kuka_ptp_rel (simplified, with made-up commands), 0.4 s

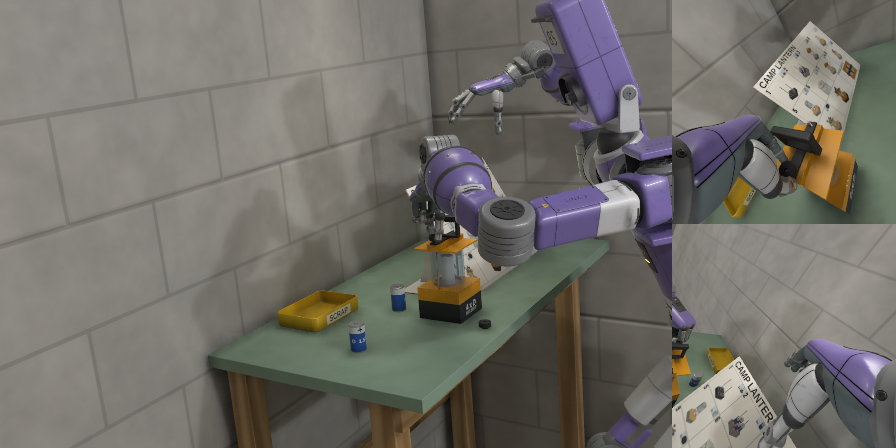R joints 112 117 -31 128 -72 73 -158, 321 -382 391, 34 0 -94, 94 0 34, 96, tips 15 -12 123, 21 106 124, 4 106 125, -13 107 122. L joints 113 21 -67 102 85 -75 5, 467 -82 199, 0 0 -100, -28 96 0, 12, tips 15 -27 125, 15 -65 126, 6 -44 75, -10 -40 66. Torso joints 389. Base. Camera 593 1596 643, 5 -97 -23, -99 -3 -11

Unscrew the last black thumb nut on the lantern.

R: PTP_REL {A1 0.00, A2 0.00, A3 0.07, A4 0.00, A5 0.03, A6 0.04, A7 0.01}
L: PTP_REL {A1 1.62, A2 0.29, A3 -2.26, A4 5.63, A5 -10.38, A6 -2.20, A7 22.14}
L: GRIP(0.0)
L: SET_thumb({thumb_x 1.2, thumb_y -8.3, thumb_z -3.9})
L: SET_index({index_x 1.5, index_y 6.9, index_z -5.1})
L: SET_middle({middle_x 0.1, middle_y 0.7, middle_z -2.8})
L: SET_ring({ring_x -0.2, ring_y 0.0, ring_z -3.2})
